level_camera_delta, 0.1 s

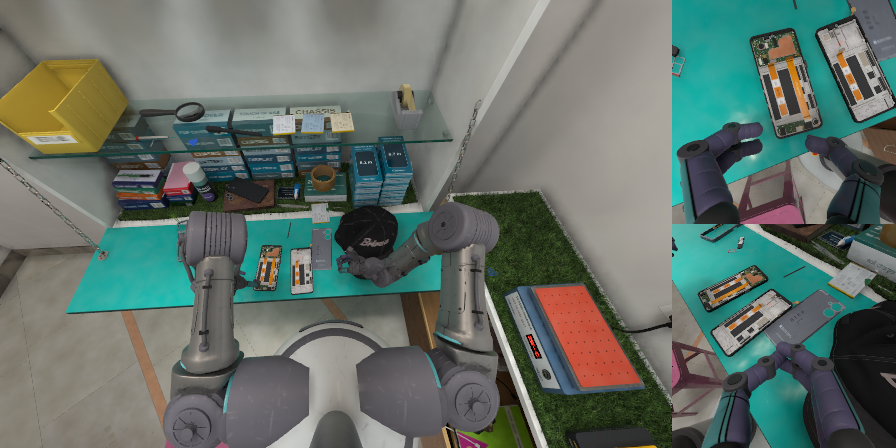R 12 678 279, -63 65 42, 56 1 83, 0, tips 0 -4 94, 8 -1 96, -8 -1 96. L -252 697 235, 17 88 43, 93 0 -37, 31, tips 0 21 84, 8 -21 85, -8 -21 85. Camera 1527, 0 86 52, 100 0 0

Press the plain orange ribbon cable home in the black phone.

done
